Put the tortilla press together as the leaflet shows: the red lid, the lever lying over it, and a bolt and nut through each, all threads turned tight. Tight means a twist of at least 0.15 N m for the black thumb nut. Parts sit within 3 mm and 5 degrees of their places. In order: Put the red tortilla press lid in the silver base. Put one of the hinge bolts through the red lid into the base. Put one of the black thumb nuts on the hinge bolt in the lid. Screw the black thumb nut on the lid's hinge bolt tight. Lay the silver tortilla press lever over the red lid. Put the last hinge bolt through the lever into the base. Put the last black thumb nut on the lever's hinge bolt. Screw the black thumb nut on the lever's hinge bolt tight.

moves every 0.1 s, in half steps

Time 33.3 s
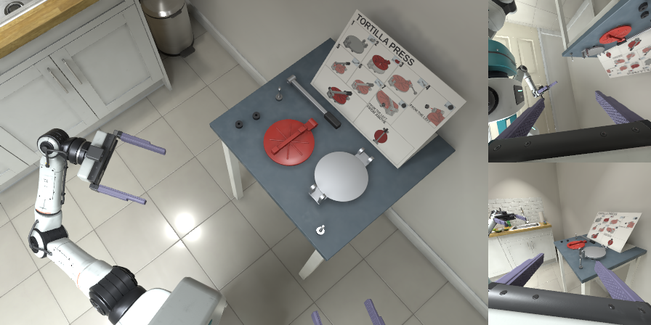C568 R549753258474526593595522521128e554806173 L435737335594519472529496596128e352776302

hold
R500496500 L500496500
R500486500e500486500 L500486500e500486500
R500470500e498470499 L500470500e501470498
R500458500e500458500 L500458500e500458500
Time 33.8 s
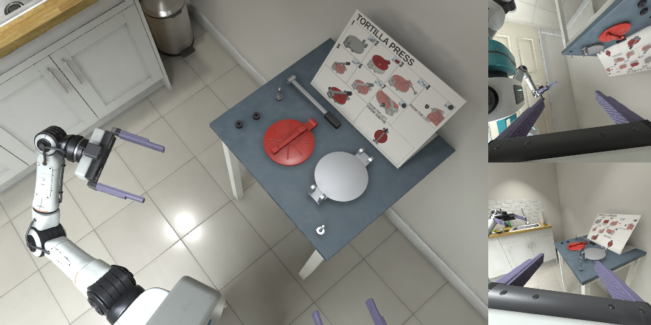C568 R549748258474526593595522521128e555803173 L435733335594519472529496596128e352773302

R500450500e508450501 L500450500e500454504
R500450500e508452501 L500450500e500454504
R500454500e504454500 L500454500e499456502
R500458500e500458500 L500458500e498458499
R500460500e497460501 L500460500e499460497
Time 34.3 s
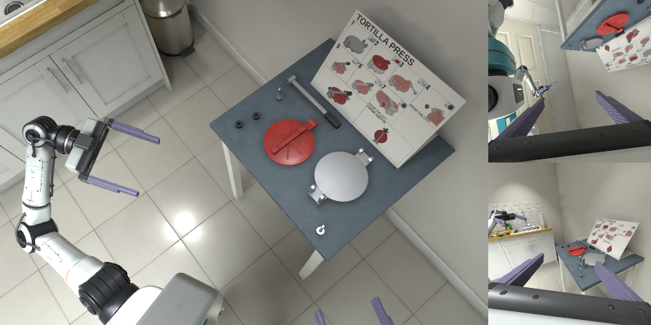C568 R549736258474526593595522521128e556790173 L435720335594519472529496596128e352760303

R500460500e497460501 L500460500e500460500
R500460500e498460499 L500460500e500460500
R500460500e498460499 L500460500e500460500
R500460500e498460499 L500460500e500460500
R500466500e494464500 L500466500e500462496
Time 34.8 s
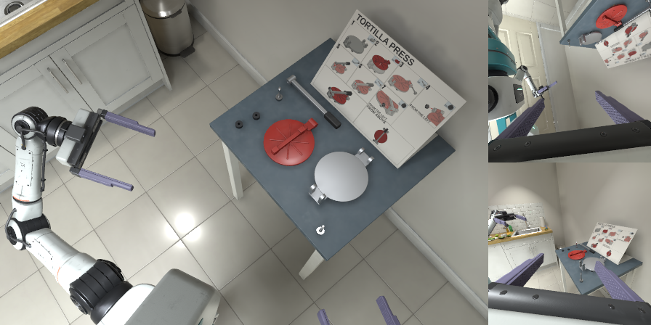C568 R549725258474526593595522521128e556779173 L435709335594519472529496596128e352749303

R500478500e485476499 L500478500e500472494
hold
hold
hold
hold
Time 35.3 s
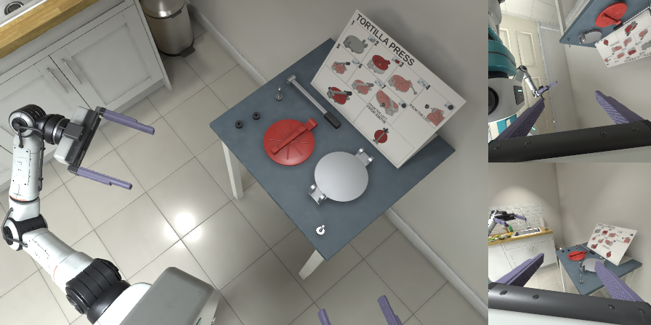C568 R549723258474526593595522521128e554776173 L435707335594519472529496596128e352746302

hold
B500500501
B500500507
B500500516
B500500526
L498500499 B500500536
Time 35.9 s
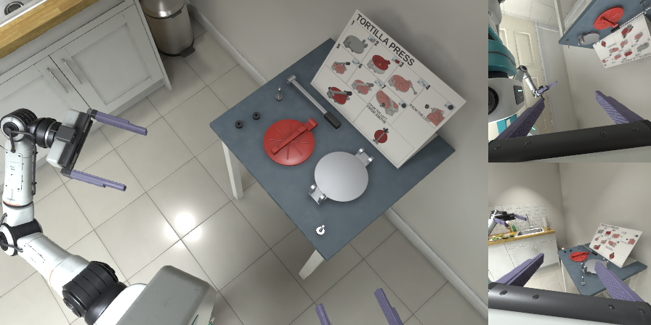C568 R547723262470526592594522525128e556776177 L430707334595519476525496597128e349746298

R499500502 B500500545
B500500554
L498498499 B500500561
B500500567
R498498499 B500500572
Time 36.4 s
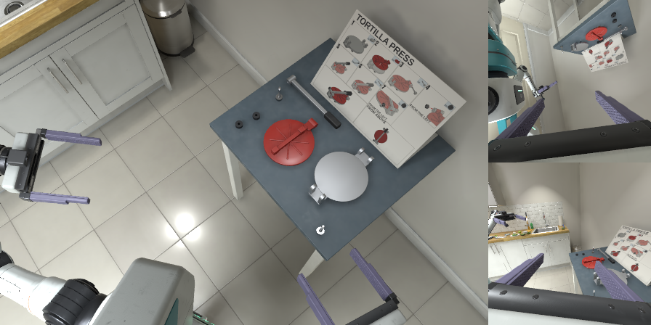C568 R535723281451526583587522544128e562776200 L406707326598519497504496600128e334746274

B500500576
B500500578
R500500500 B500500579
B500500580
B500500578
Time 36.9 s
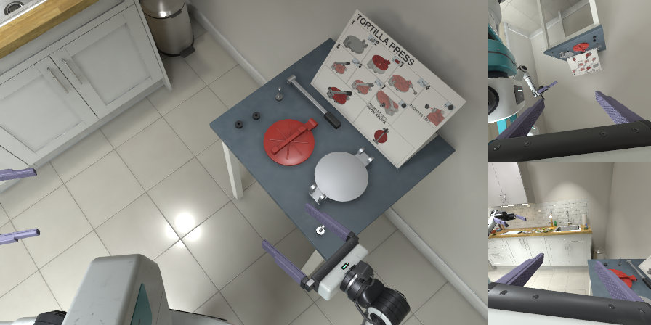C568 R513723302429526565570522568128e563776233 L376707308595519526474496597128e323746237

B500500575
B500500571
B500500567
B500500560
B500500552
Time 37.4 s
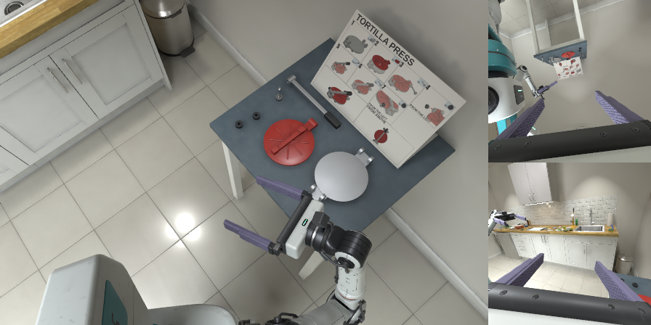C568 R489723315414526544550522584128e555776261 L355707284585519550450496587128e323746202

B500500544
B500500536
R502500501 B500500526
L501500503 B500500515
R503500499 B501500505
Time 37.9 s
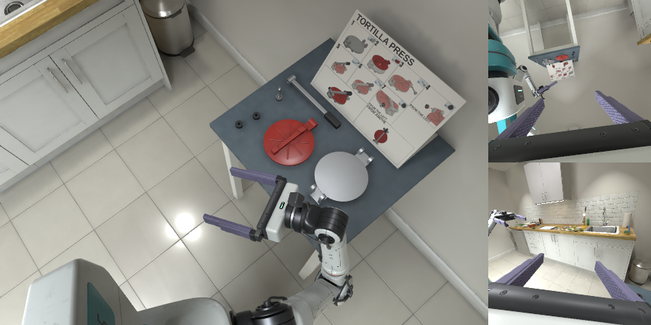C568 R477723319410526534540522589128e549776273 L347707272578519560440496580128e325746187

B506500495
B516500484
B528499474
R500502506 L500502506 B538499465
R502502505 L502502507 B547498457
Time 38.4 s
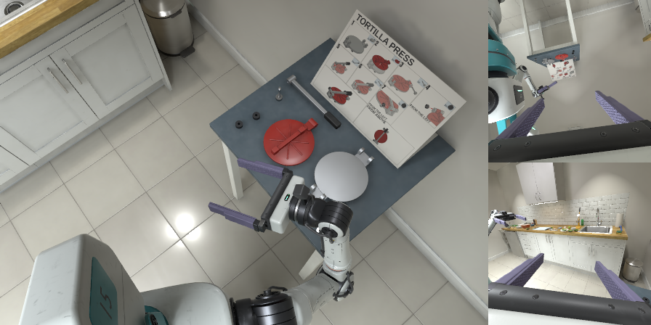C568 R482723327412526540546522586128e550776276 L349707290582519554446496584128e321746207

B554498450
B559497444
B563496440
B566496438
B566496438
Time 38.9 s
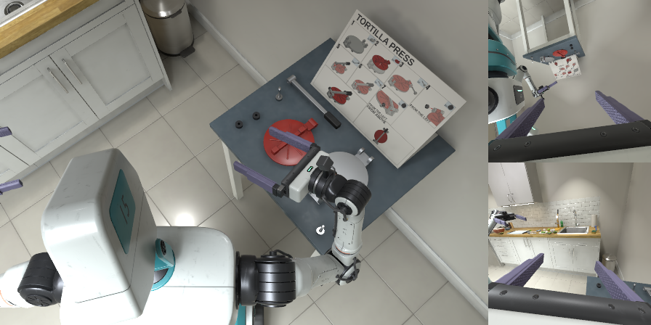C568 R500723351423526558563522574128e556776286 L362707343592519535465496594128e317746267

B565496439
B561497442
B556497447
B550498453
B542499461
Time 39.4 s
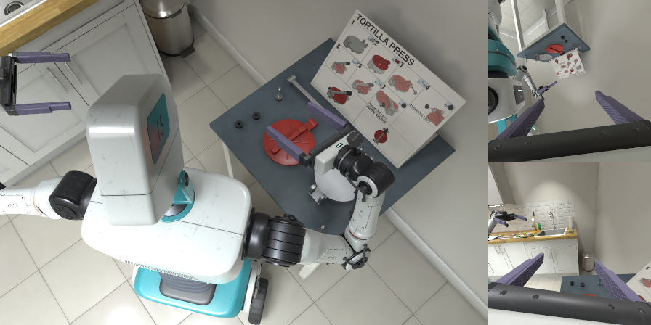C568 R522723370436526573577522559128e563776295 L386707392597519515486496599128e325746327

B532499470
B521499479
L498498495 B511500489
R497498497 B503500493
R496498499 B499500487
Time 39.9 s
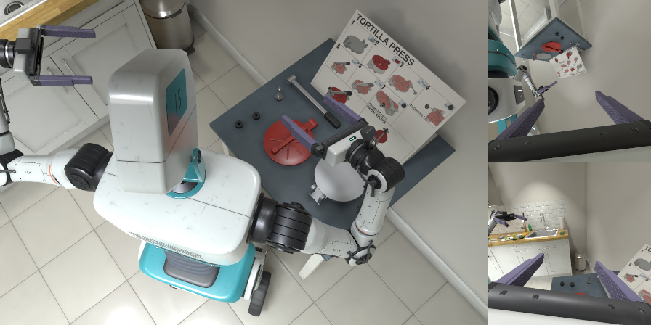C568 R530723375442526577581522554128e566776297 L396707406598519508493496600128e331746346

L499500497 B499500474
L503500499 B500500460
B501500449
R503500499 L504500501 B501500439
B500500432
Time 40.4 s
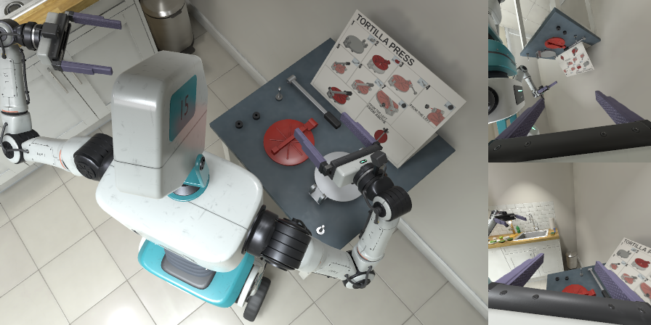C568 R540723362455526585589522540128e563776280 L413707414598519492508496600128e339746364

L502500501 B500500427
B500500425
B500500426
B500500429
B500500434
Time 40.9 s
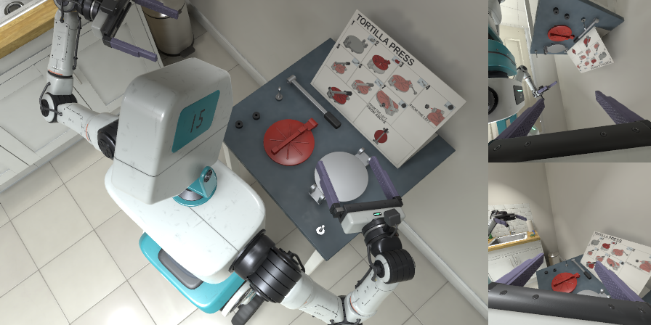C568 R553723336480526594596522514128e553776251 L445707421592519466536496593128e361746394

B500500441
B500500451
B500500462
R499500502 L497500501 B500500475
B500500489
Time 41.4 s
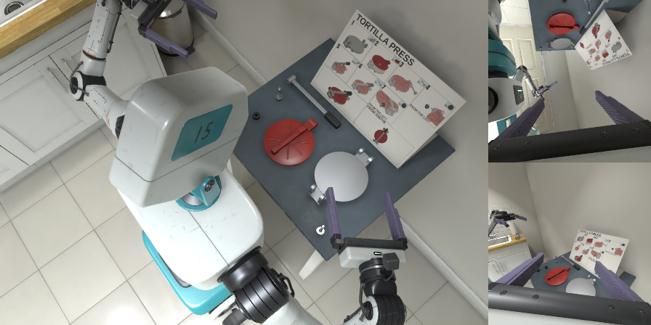C568 R558723319496526596597522498128e543776235 L466707421585519451551496586128e377746409

R499500504 L496500500
hold
L500500500
hold
hold
hold
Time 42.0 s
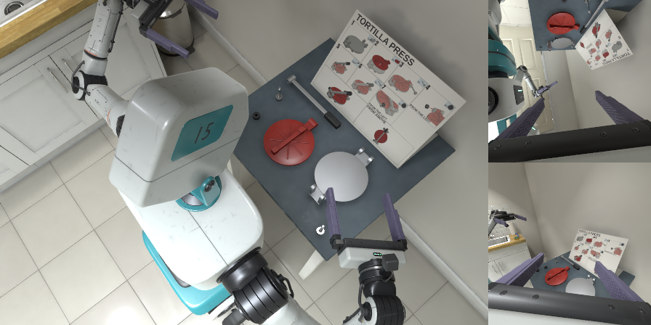C568 R558723319497526596597522497128e543776235 L466707421585519451551496586128e378746409

R497496503497500503500
R493492508492500510460
R486492516487500519460
R480494525482502525460
R470504534476504532500
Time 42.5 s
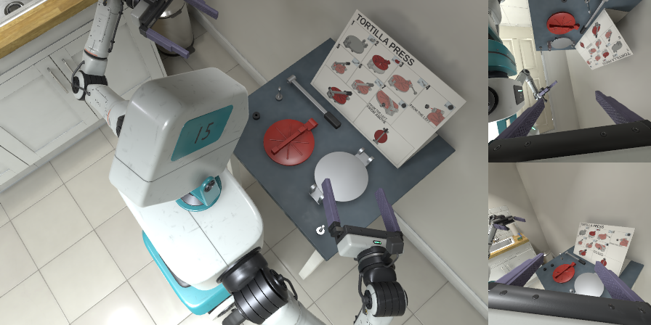C568 R554721323493537593593537493118e551767231 L466707421585519451551496586128e378746409

R464518540469504538500
R460530545468506541460
R458542551467508539460e551436517
R453554557464510534460e552450549
R451562563463512531460e549466580
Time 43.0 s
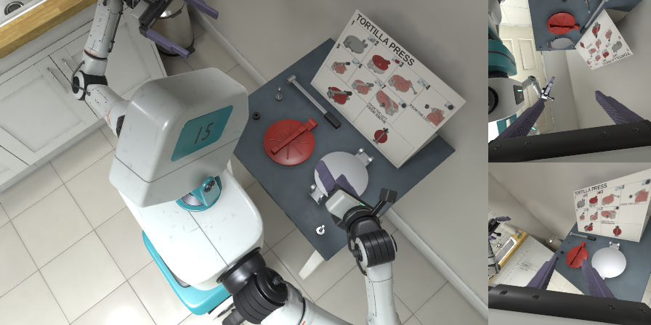C568 R543733337482560578573561470052e566748233 L466707421585519451551496586128e378746409

R449568569464514523469e542482607
R450574573465516515500e532492627
R451576576468516505500e517498634
R455578577470514495500
R458580578473512486500
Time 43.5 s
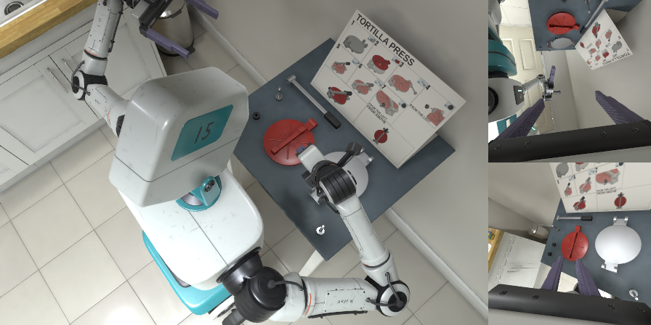C568 R531753357487581558563552442032e573745266 L466707421585519451551496586128e378746409

R462582580476512478500
R468582580478510473500
R472582577480508467500e465474619
R479584575482508463500e459464613
R486584572482508463500e449470605
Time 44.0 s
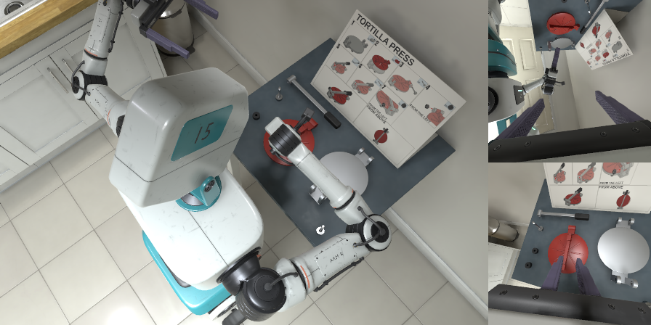C568 R525776378516591539566520427032e566740299 L466707421585519451551496586128e378746409

R491576560481508470500e445472591
R495566549485508477500e450476571
R496546535488506485500
R496530522493504491500
R497514509
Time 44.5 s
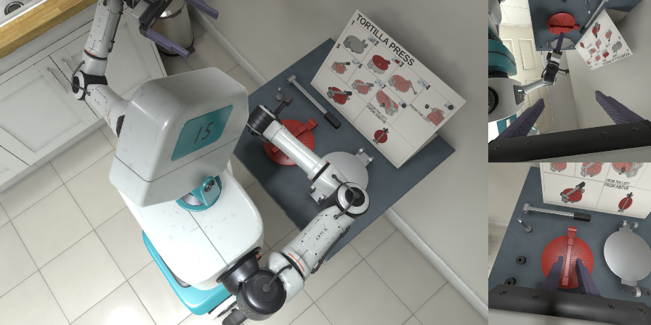C568 R524789388533591526562500422032e554735316 L466707421585519451551496586128e378746409

hold
hold
hold
hold
R501508503
R504518506
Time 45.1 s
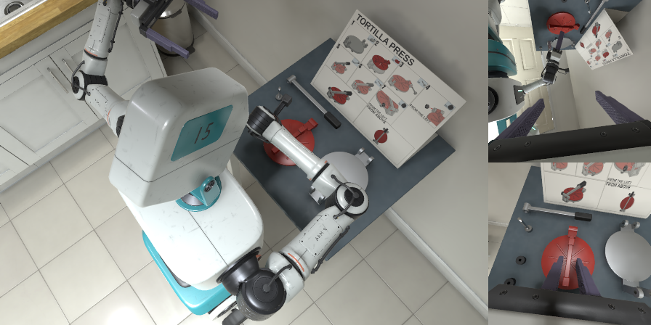C568 R524791388533591527563500422032e554736316 L466707421585519450551496586128e378746409

R509532510
R513540511
R513540511
R512534509
R508520507
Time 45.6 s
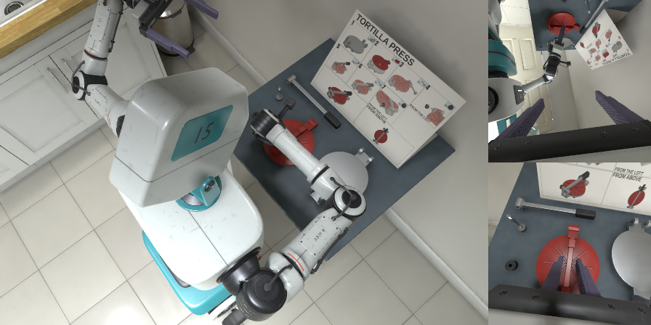C568 R527800391533591526563500422032e553739315 L466707421585519451551496586128e378746409

R505510504
hold
R500502500
R500502500500500500468
hold
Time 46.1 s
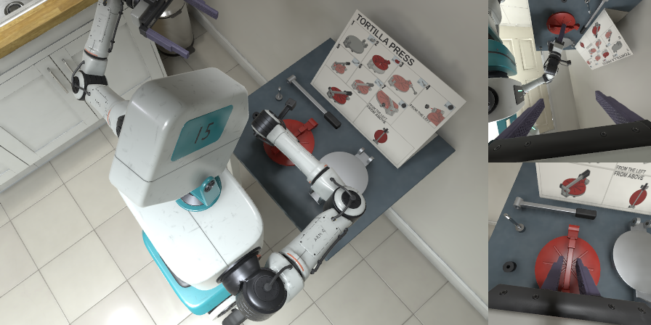C568 R528801391533591526563500422032e553740315 L466707421585519450551496586128e378746409

hold
hold
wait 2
R500498500
R500492500
R500482500
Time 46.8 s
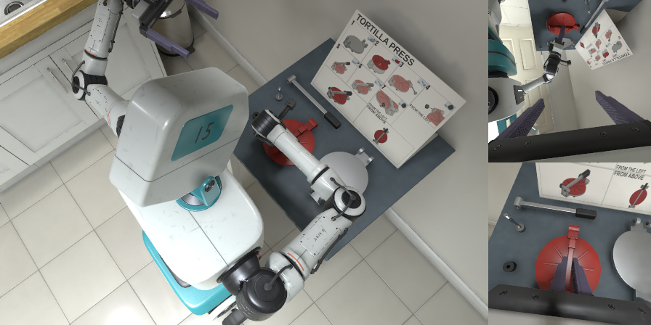C568 R528801391533591526563500422014e553740315 L466707421585519450551496586128e378746409

R500464500
R497454501
R497450501
R498458499
R500472500
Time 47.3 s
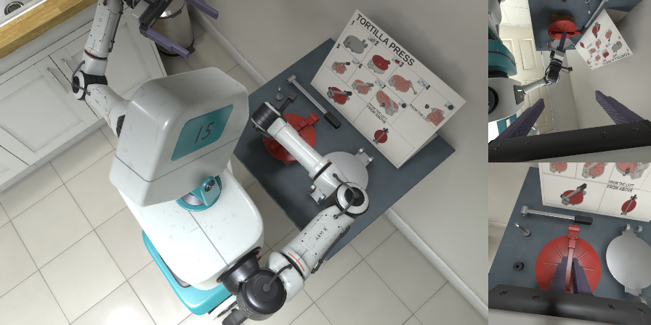C568 R528791391533591526563500422014e554735316 L466707421585519450551496586128e378746409

R500484500
hold
hold
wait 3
R513494494503502499500
R528494489506502496500
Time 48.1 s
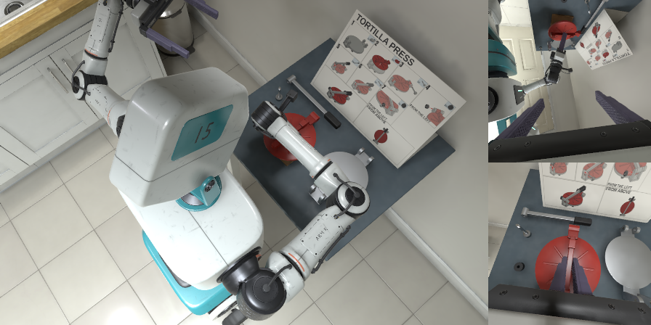C568 R528790391533591526563500422014e554735316 L466707421585519450551496586128e378746409

R553494479507502492500
R574492467508504490500
R593492455508506490500
R602492444507504492500
R600494430501502496500
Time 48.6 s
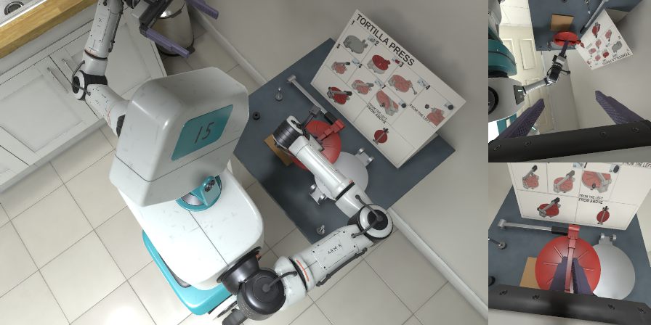C568 R549789381541585532560501420014e567734299 L466707421585519450551496586128e378746409

R590494422497500503500
R573494424491498507500
R555496431488496508500
R534496449491496507500
R519496466493498506500
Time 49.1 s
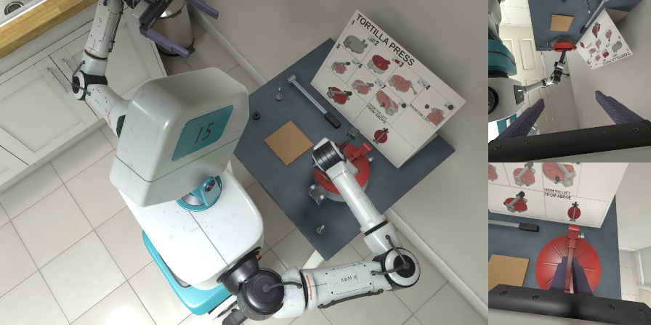C568 R567789363535590528562500422014e576732276 L466707421585519450551496586128e378746409

R507496486
R501496496
hold
hold
hold
R498498499509500505500
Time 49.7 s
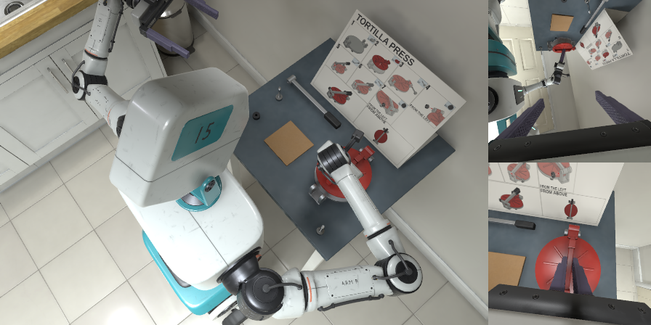C568 R568789360533591526562500422014e577731274 L466707421585519450551496586128e378746409

R501500498516500510500
R501504496517500513500
R499506497516500514500
R498506499512500509500
R501504498e500498487
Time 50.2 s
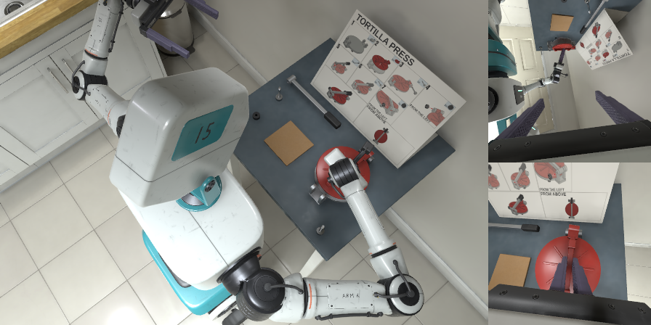C568 R569791360523589538562517423014e577735263 L466707421585519450551496586128e378746409

R501502498
R501498496500500500500
R502498494
R502496494498500499500
R501496496493502495500
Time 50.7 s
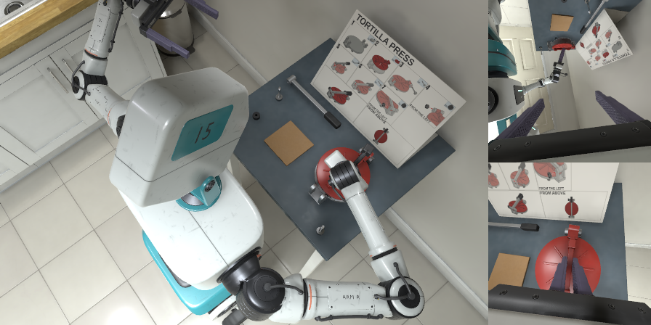C568 R569792359523589538562517424014e577734262 L466707421585519450551496586128e378746409

R501498498490502492500
R500500500489502490500
R500500500487502489500
R500502500488502491500
R500504500492502493500
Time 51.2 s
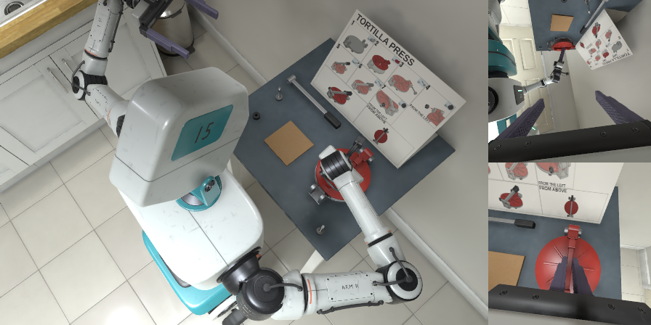C568 R569793359530591530563505422014e577733270 L466707421585519451551496586128e378746409

R498508499496502494500
R497510501497502497500
R497510501
R497510501
R498508499
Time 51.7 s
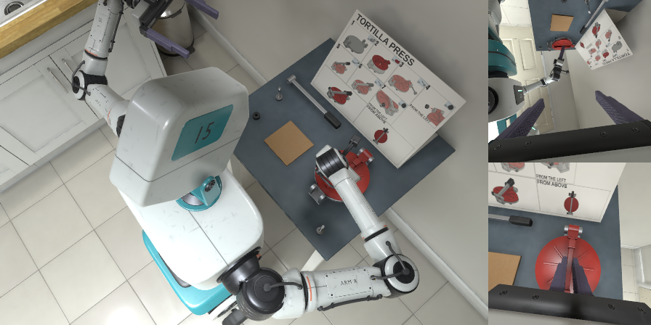C568 R568797360533591526562500422014e576735273 L466707421585519450551496586128e378746409

R498504499
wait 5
R498500499500500500514
hold
hold
hold
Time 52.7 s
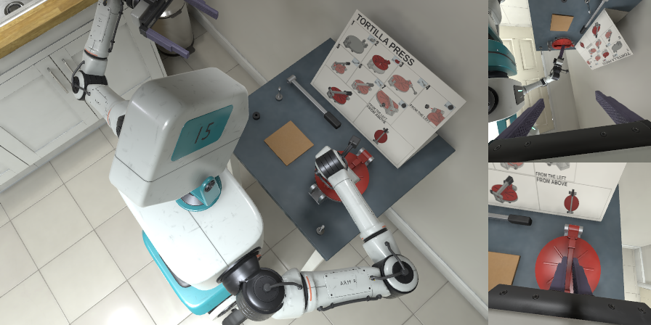C568 R568798360533591526562500422014e576735273 L466707421585519450551496586128e378746409

hold
hold
R500498500 L503506499499498502500
R497492497 L507518498500496504500
R493482495499498502500 L511540498504494508460
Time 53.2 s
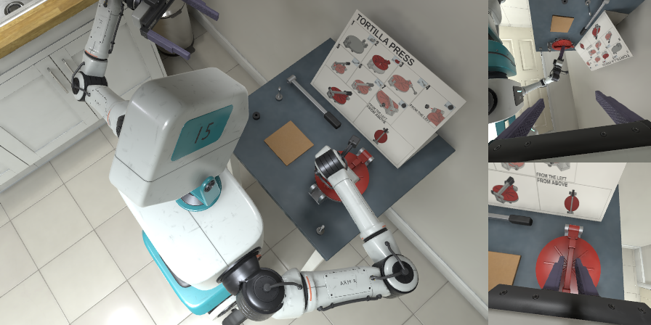C568 R568797360533591526562500422028e576735273 L466708421585520451550497586128e378747408

R488468493499496502500 L519564494507490511460
R482460504501492503500 L528586493505486515460
R475458521504482508500 L532606493506484517460e485534454
R470468542504470512520 L534616493506484517460e484534450
R467484567507460515500 L535620492506484517469e485532448
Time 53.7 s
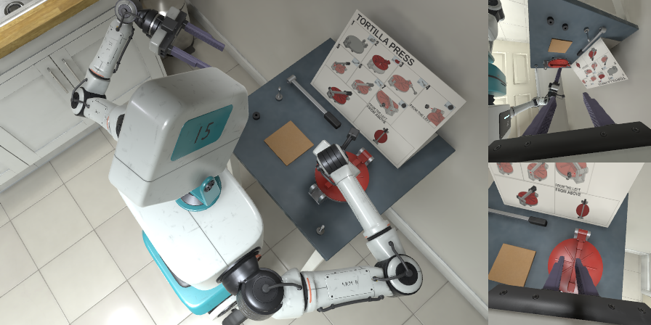C568 R562788364524592532572505431028e577731274 L474733419587534464539498592056e375755398

R461500584512454515500 L535618492506484517500e486526452
R457510593514450514500 L532618493505486517500e488518457
R454516596519450513500 L532618495505486517500e490512464
R453520598524450511500 L533620497504486518500
R450522597530452507500 L534620495503486520500
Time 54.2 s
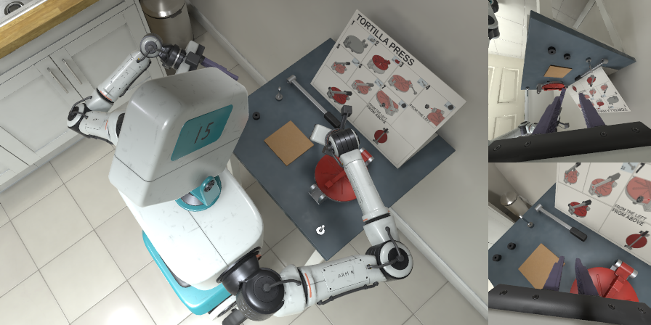C568 R552790386497588547592521467028e573736283 L482763417585547476528498596046e372760388

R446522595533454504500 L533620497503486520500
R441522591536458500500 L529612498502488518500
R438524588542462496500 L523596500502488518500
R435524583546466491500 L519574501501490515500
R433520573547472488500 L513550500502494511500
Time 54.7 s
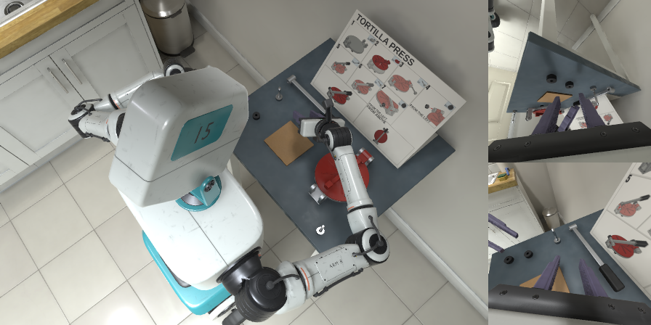C568 R537795411474569567596523513048e565749292 L490792415578561486517500598046e373761389

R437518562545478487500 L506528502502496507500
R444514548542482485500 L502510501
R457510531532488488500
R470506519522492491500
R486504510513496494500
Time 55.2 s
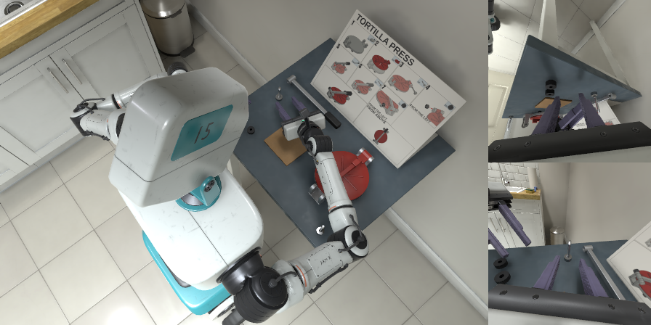C568 R523799425468545583593501536048e557759295 L492797415576564489515500599046e374761390

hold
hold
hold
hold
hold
